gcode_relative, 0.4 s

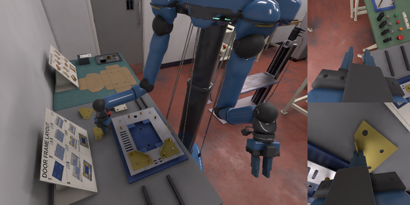R 472 -365 17, 0 0 -100, 27 -96 0, 2. L 395 446 285, 48 33 -81, 57 -82 0, 30. Base. Camera 874 281 861, -64 -43 -64, -58 81 3

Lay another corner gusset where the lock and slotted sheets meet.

T1 G91 G1 X-15.5 Y11.2 Z56.5 A0.0 B0.0 C0.0 S0.0
